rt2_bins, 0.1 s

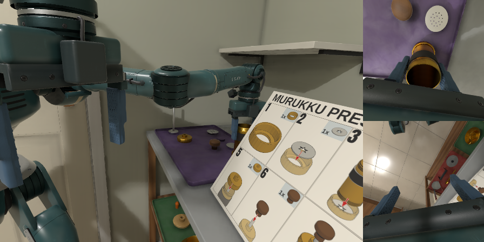R 416 14 230, 0 0 -100, 0 100 0, 110. L 467 570 91, 0 0 -100, 73 68 0, 59. Camera 628 -105 330, -50 82 -28, 85 53 3

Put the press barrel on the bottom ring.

0 128 128 128 128 128 128 0 128 128 128 128 128 85 154
